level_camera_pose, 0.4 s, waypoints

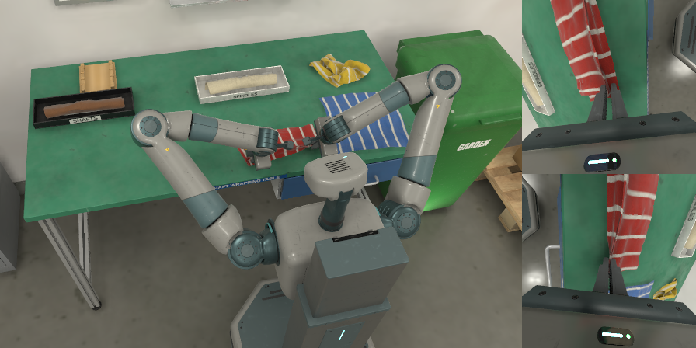R 256 1314 1132, -12 87 48, -21 -50 84, 4. L 39 1313 1065, -11 88 46, 21 47 -86, 10. Base. Camera 2195, 4 80 60, 100 -5 0
R564828533488587548479450584004 L510828516489588546521547414010 B500500500

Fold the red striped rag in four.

R564828534488586549479449584018 L509828517489588546521548415013
